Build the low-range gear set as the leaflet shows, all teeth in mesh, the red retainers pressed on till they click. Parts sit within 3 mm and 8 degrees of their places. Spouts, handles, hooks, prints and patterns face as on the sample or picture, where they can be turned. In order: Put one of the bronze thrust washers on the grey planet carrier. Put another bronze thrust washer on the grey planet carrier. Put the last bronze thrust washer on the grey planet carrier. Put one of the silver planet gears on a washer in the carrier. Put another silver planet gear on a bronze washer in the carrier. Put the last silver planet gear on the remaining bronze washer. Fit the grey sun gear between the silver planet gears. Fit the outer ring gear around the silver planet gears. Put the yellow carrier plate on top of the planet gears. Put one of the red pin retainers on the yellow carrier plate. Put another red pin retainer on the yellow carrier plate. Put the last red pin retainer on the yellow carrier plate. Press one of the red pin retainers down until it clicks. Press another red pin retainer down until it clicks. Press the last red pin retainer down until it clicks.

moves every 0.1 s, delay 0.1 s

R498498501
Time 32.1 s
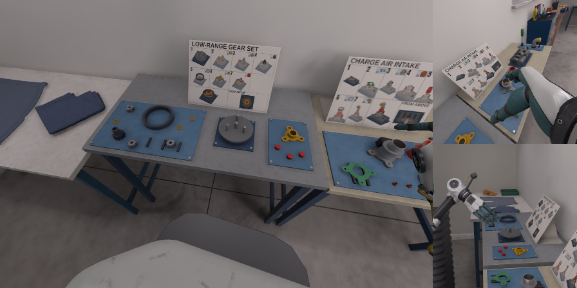C554 R625577322496570571600498507096t515488623i521606624m504606625r487607622l472604602e605602228 E517554

B500502502
B500509506
B499518511
B499528517
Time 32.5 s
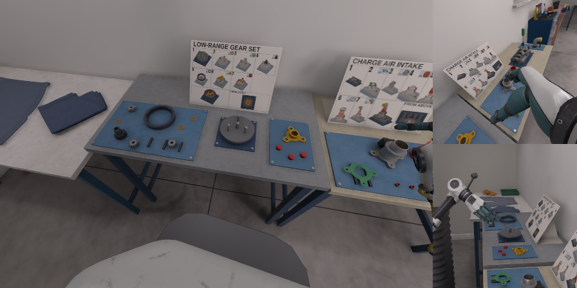C554 R625578322496570571600498507096t515488623i521606624m504606625r487607622l472604602e604601228 E517554

B499537524
B498546530
B497553534
B497559537
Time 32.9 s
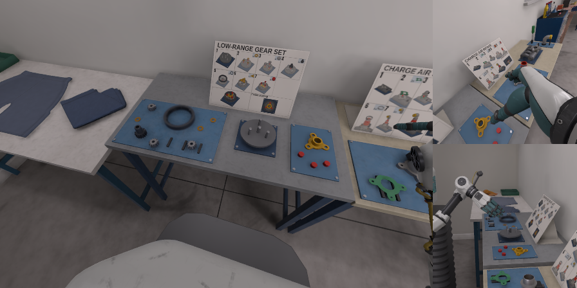C554 R624577321496570571600498508096t515488623i521606624m504606625r487607622l472604602e606602227 E517554

B497563540
B496567543
B495570546
B495572547
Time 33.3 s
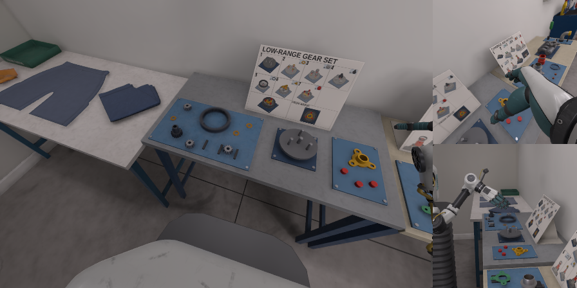C554 R625578321496570571600498507096t515488623i521606624m504606625r487607622l472604602e604602228 E517554

B496572546
B496571545
B496568544
B496565543
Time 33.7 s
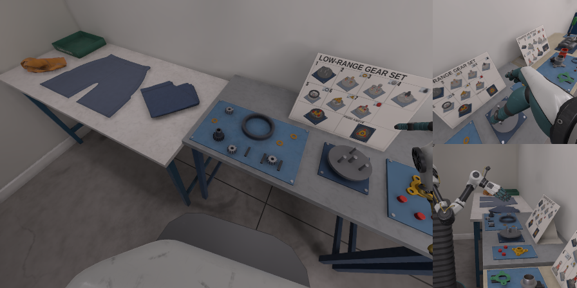C555 R625577321496570571600498507096t515488623i521606624m504606625r487607622l472604602e609602225 E517554

B496561540
B497554535
B498547530
B498539525
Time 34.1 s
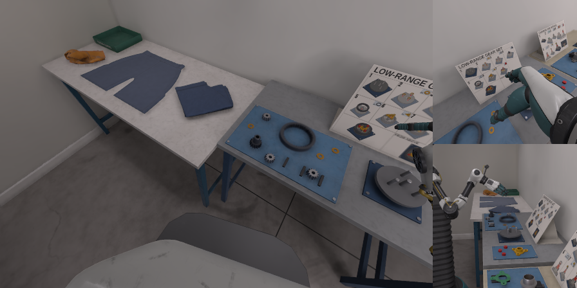C555 R626577321496570571600498507096t515488623i521606624m504606625r487607622l472604602e609601225 E517554

B499531520
B499521514
B500512508
hold
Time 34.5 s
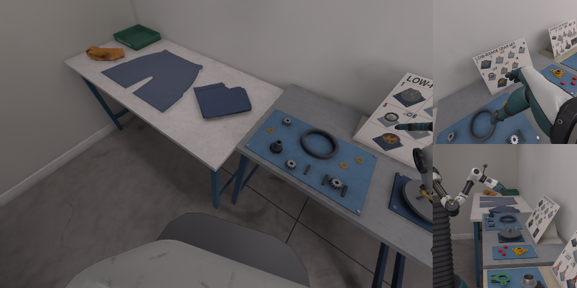C555 R626577321496570571600498507096t515488623i521606624m504606625r487607622l472604602e607601226 E517554

hold
hold
hold
hold
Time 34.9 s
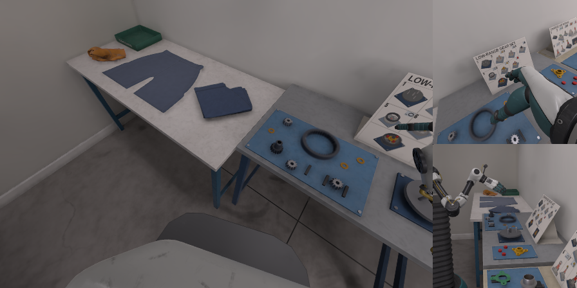C554 R626578322496570571600498507096t515488623i521606624m504606625r487607622l472604602e605601227 E517554

hold
hold
hold
hold
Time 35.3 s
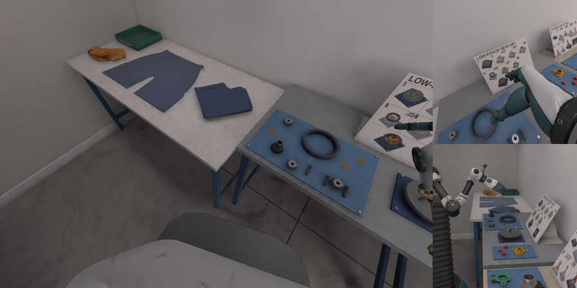C554 R625577322496570571600498507096t515488623i521606624m504606625r487607622l472604602e605601228 E517554

E494499
E472494
R497498501 E440487
E405479
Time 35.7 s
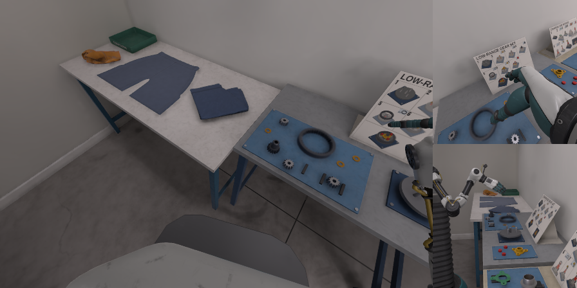C553 R617578332490570571599498516096t515488623i521606624m504606625r487607622l472604602e605602237 E512553

E378473
E365470
E369470
E389475
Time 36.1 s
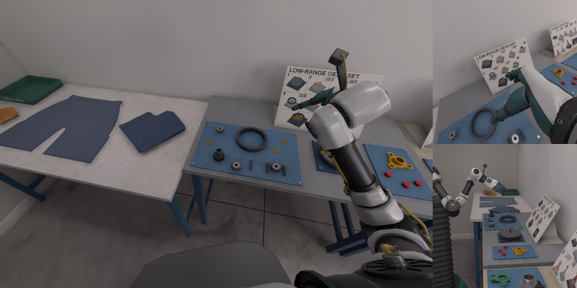C548 R562580371460570559582498557096t515488623i521606624m504606625r487607622l472604602e592604281 E486547

E424483
hold
hold
hold
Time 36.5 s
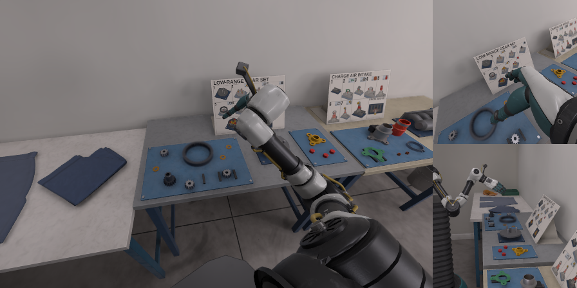C544 R514581383443570544560498580096t515488623i521606624m504606625r487607622l472604602e572605306 E468543

hold
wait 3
Rm500498500
Ri498500500m500481499r500489501l500498501
Ri496500500m500456485r500458494l502476507
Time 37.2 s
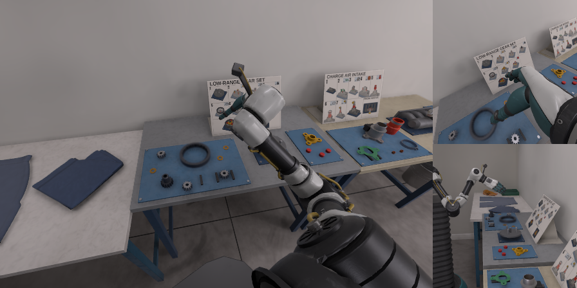C543 R512581383443570543559498581096t515488623i521606624m504604625r487606622l472604602e571605307 E467543

Ri495500500m502446462r502437467l506446496
Rm502461457r503452448l507440467
Ri498500500m502484471l504464455
Rl501491466
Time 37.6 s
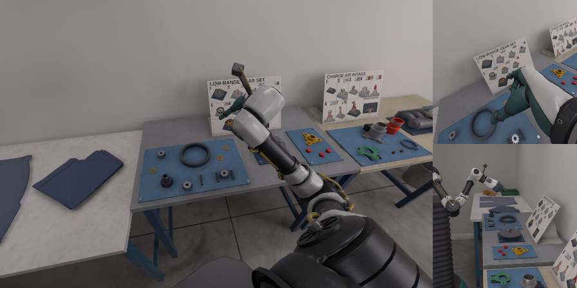C543 R512581383443570543559498581071t515488623i516604624m506544581r490540574l479538575e571605307 E467543

Rm500499494l500501486
Rt500501500i500499500m500500495r500500495l501501494
R496502499500498499500t500512501i500489501
R492507499499495499500t500515501i500487501
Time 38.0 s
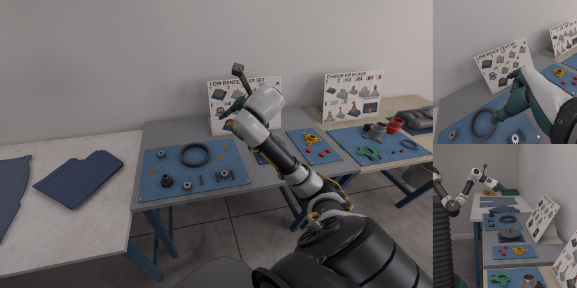C543 R512581383443570543559498581069t515489623i515604624m506543575r490540568l479539560e571605307 E467543

R482513499498488496500t500513498i500485494
R471518498496480494500t500511492i500486486
R461524498496474491500t501512484i501488484
R456527498496471490500t501510486i501490490
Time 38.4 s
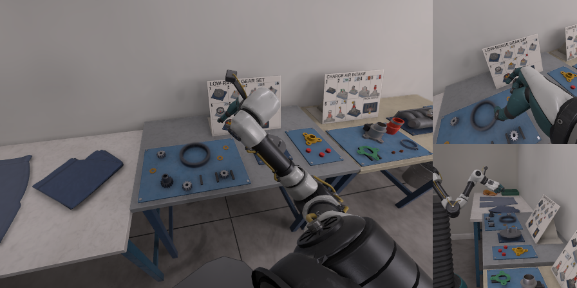C543 R505587382440575530543498590039t516509619i516581615m506543574r490540566l479539559e567608307 E467543

R454530498497469489500t500509491i500497496
R454531497498469488500t500504496i500497499
R455531496499469488500t500503499
R455531496500469488500t500502499i500497499
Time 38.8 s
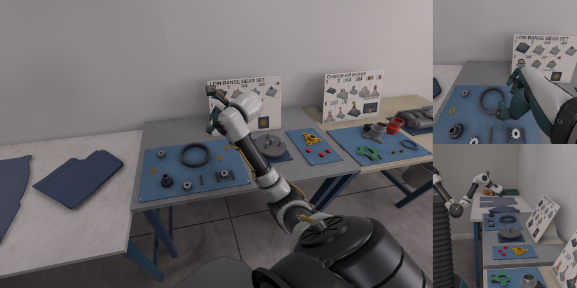C543 R489599381445584504505499600025t516519607i516575608m506543574r490540566l479539559e550615306 E467543

R455531496502469489500t500506499i501494498m500500497r500500498l500501498
R455532495503469489500t500501500i500498500m501500500r500500499l500501500
R455532495504469489500t500499500i500502501m500500501r500500501l500500501
R454531494505469489500r500500501
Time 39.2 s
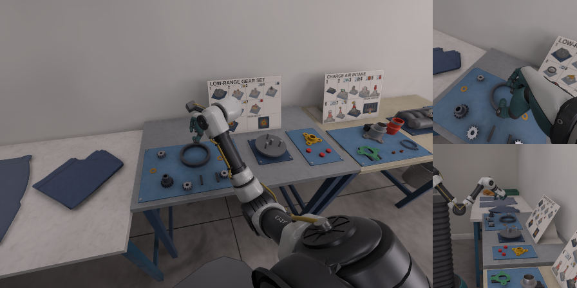C543 R471614378463591484460499592021t516521606i517572607m507543574r490540566l479540559e526618305 E467543

R455530494506469490500
R455531493507469491500
R455531493509469492500
R455531493510469492500
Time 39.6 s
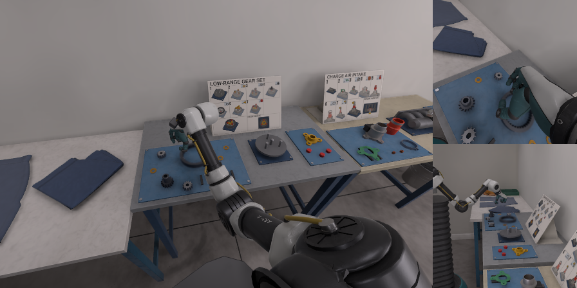C543 R455626376482596481427500569023t516520606i517574608m506543574r490540566l479539559e510614304 E467543

R456531493510469493500
R456531492510469494500
R458532492511470495500
R460531492511472497500
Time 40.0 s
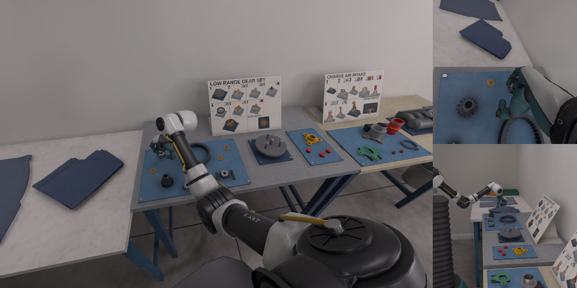C543 R439639374496599489406500534023t516520606i517574608m506543574r490540566l479539559e497608304 E467543

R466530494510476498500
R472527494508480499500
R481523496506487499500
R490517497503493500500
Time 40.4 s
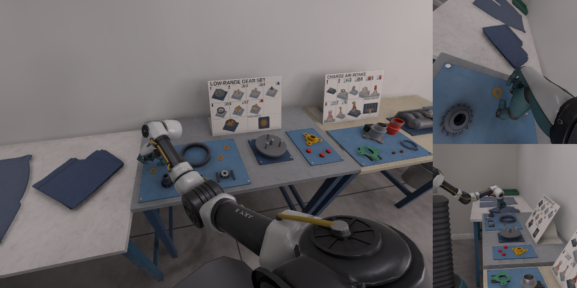C543 R429649373500600498400500510023t516520606i517574608m506543574r490540566l479539559e492603305 E467543

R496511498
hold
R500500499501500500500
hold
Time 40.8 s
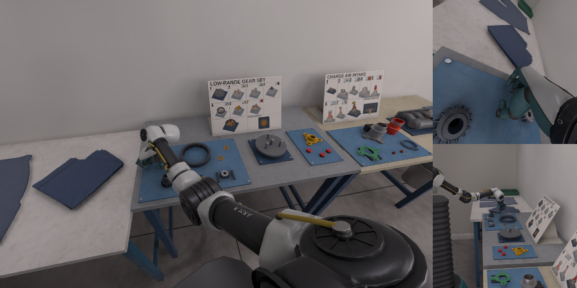C543 R427653373500600500400500506023t516520606i517574608m506543574r490540566l479539559e490601306 E467543

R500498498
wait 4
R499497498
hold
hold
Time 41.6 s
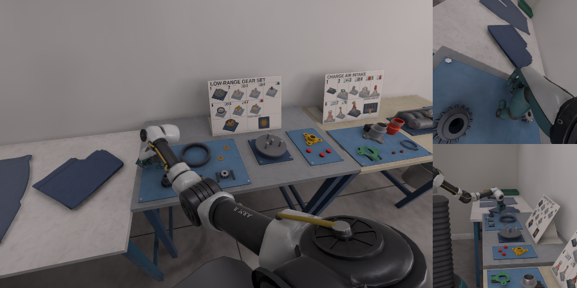C543 R427653373500600500400500506023t516520606i517574608m506543574r490540566l479539559e490601305 E467543

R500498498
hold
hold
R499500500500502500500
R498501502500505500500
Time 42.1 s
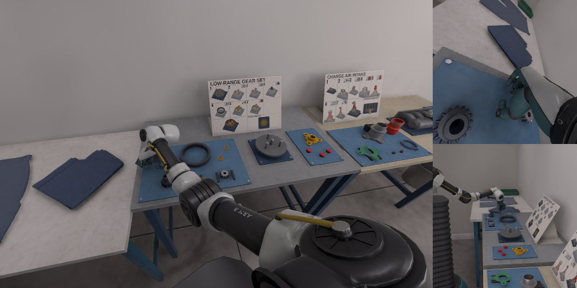C543 R427653373500600500400500506023t516520606i517574608m506543574r490540566l479539559e490602305 E467543

R494497507500512500500
R491491512500520500500
R488488515500526500500
R488489516501528500500
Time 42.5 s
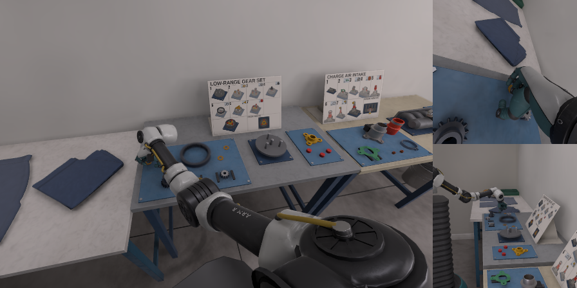C543 R425652376500600499403500524023t516520606i517574608m506543574r490540566l479539559e489601305 E467543

R488491516501527500500
R490494514501524500500
R491498512501521500500
R492502509501516500500
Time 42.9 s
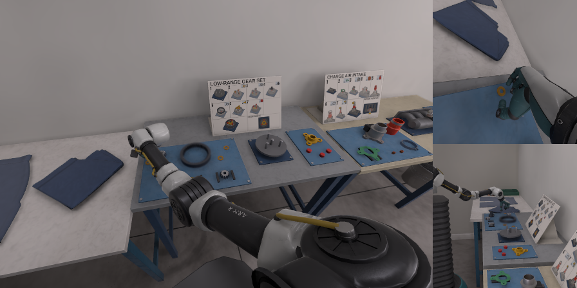C543 R421649382500600500416500555023t516520606i517574608m506543574r490540566l479539559e485598304 E467543

R495507505500510500500
R498508502500505500500
R500506499500502500500
hold
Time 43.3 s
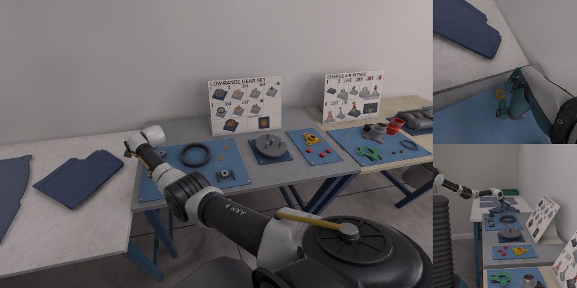C543 R419653385500600499424500565023t516520606i517574608m506543574r490540566l479539559e482594305 E467543

hold
hold
R499504499
R499508500
R500510500
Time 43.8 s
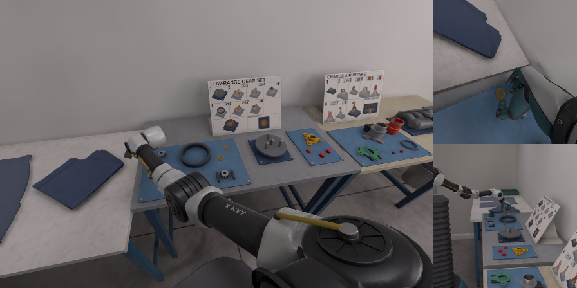C543 R419653385500600500424500565023t516520606i517574608m506543574r490540566l479539559e482594305 E467543

R501508499
R501507498
R500505498
R500503498
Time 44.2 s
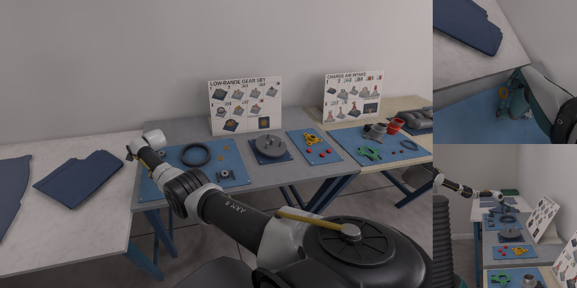C544 R419657385500600500424500565023t516520606i517574608m506543574r490540566l479539559e482592306 E467543

hold
hold
Rt501505500i500496501
hold
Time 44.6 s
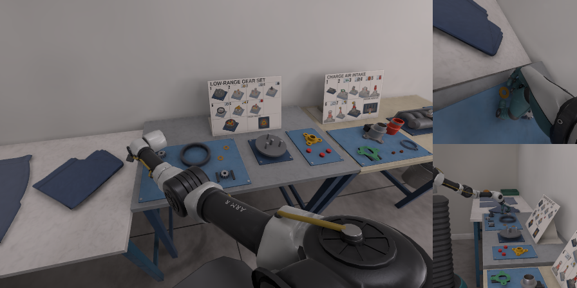C543 R419658385500600500424500565022t517521606i517572607m506543574r490540566l479539559e482591307 E467543

Ri500496500
Rt500502500i500495500
Rt500502500
Rt500502500i500496501
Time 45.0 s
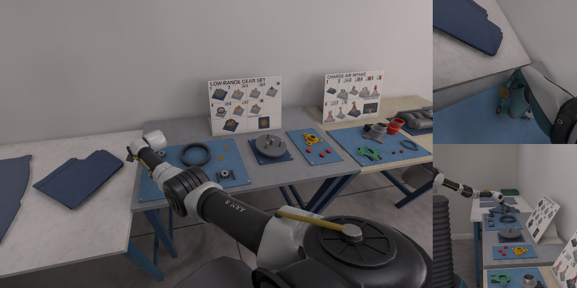C543 R419658385500600500424500565015t517525606i517567607m506543574r490540566l479539559e482591307 E467543

Rt500503500i500496501
Rt500501500i500500501
Rt500501499i500498499m500500499r500501499l500500499
Rt501503498i501497498m500500497r500500497l500500497
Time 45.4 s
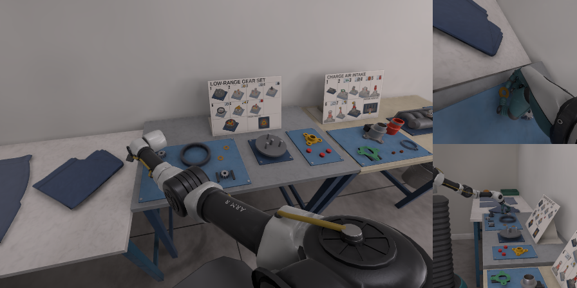C543 R419658385500600500424500565013t517527606i517565607m506543574r490540566l479539559e482591307 E467543

hold
R501498498t501504499i501495499m500500497r500500497l501500497
R500494498t500503499m500500497r500500497
R500491498m500500497r500500497l501501498
R500488498m500500497r500500497l500500498
